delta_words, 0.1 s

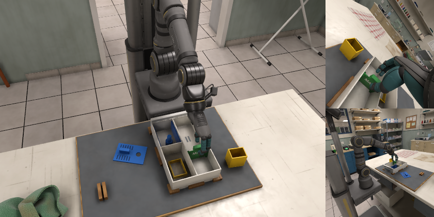R 117 642 464, -3 100 -6, 25 -5 -97, 31, tips 12 17 105, 18 60 106, 4 61 106. Base. Camera 1592, 0 72 69, 100 -1 0

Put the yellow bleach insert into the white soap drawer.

R right 12 up 10 near 1 ccw 8 open 31t500483499i500518500m500517500 B500500500
